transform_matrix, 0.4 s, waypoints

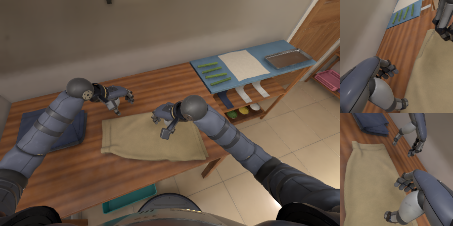R 423 19 161, 0 -1 -100, 65 76 -1, 61, tips 15 9 125, 21 85 126, 4 85 125, -12 87 122, -27 89 109. L 522 193 162, 1 -1 -100, -83 56 -2, 61, tips 15 -9 125, 21 -86 126, 4 -86 125, -12 -87 122, -27 -89 109. Base. Camera 122 -1 687, 57 -1 -82, -1 -100 0
right matrix: -0.762 0.647 0.000 0.423 0.647 0.762 -0.008 0.019 -0.005 -0.006 -1.000 0.161; gripper: 0.061; thumb: 0.015 0.009 0.125; index: 0.021 0.085 0.126; middle: 0.004 0.085 0.125; ring: -0.012 0.087 0.122; little: -0.027 0.089 0.109
left matrix: -0.558 -0.830 0.011 0.522 -0.830 0.558 -0.012 0.193 0.003 -0.016 -1.000 0.162; gripper: 0.061; thumb: 0.015 -0.009 0.125; index: 0.021 -0.086 0.126; middle: 0.004 -0.086 0.125; ring: -0.012 -0.087 0.122; little: -0.027 -0.089 0.109
base: 0.000 0.000 0.000

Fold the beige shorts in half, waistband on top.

right matrix: -0.883 0.469 0.000 0.421 0.469 0.883 -0.013 0.084 -0.006 -0.011 -1.000 0.164; gripper: 0.064; thumb: 0.015 0.008 0.125; index: 0.021 0.086 0.126; middle: 0.004 0.086 0.125; ring: -0.012 0.086 0.122; little: -0.027 0.088 0.109
left matrix: -0.694 -0.719 0.016 0.523 -0.720 0.694 -0.021 0.222 0.004 -0.026 -1.000 0.165; gripper: 0.064; thumb: 0.015 -0.007 0.125; index: 0.021 -0.087 0.126; middle: 0.004 -0.087 0.125
